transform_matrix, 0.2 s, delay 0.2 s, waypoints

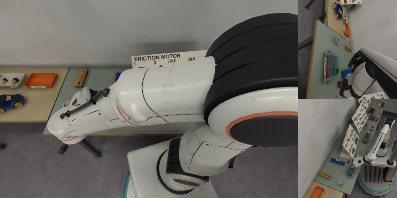R 393 266 927, 27 -43 -86, 86 51 1, 31, tips 23 30 157, 23 102 158, 9 62 105, -14 57 94, -31 56 84. Camera 8 138 1523, 53 -16 -83, -28 -96 0
matrix: -0.433 0.861 0.266 0.393 0.745 0.508 -0.433 0.266 -0.508 0.010 -0.861 0.927; gripper: 0.031; thumb: 0.023 0.030 0.157; index: 0.023 0.102 0.158; middle: 0.009 0.062 0.105; ring: -0.014 0.057 0.094; little: -0.031 0.056 0.084

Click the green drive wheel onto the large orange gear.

matrix: -0.436 0.862 0.259 0.389 0.741 0.507 -0.440 0.268 -0.510 0.000 -0.860 0.932; thumb: 0.022 0.030 0.157; little: -0.030 0.055 0.084
